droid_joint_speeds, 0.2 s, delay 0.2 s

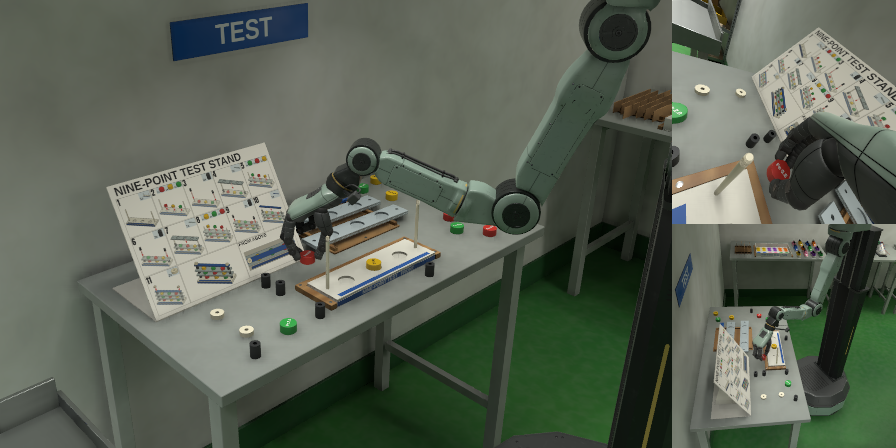R joints -11 15 97 3 -74 -4, 657 145 76, 0 1 -100, 96 27 0, 27, tips 20 32 148, 31 79 150, 8 78 150, -13 51 68. Torso joints 705. Base. Camera 25 1521 863, 34 -84 -43, -93 -38 0

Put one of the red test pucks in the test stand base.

[-0.05, -0.36, 0.38, -0.03, -0.02, 0.05, 0.89, 0.000, 0.000, 0.000, 0.000, 0.000, 0.000, 0.000, 0.000, 0.000, 0.000, 0.000, 0.000, 0.000, 0.000, 0.000, 0.00]
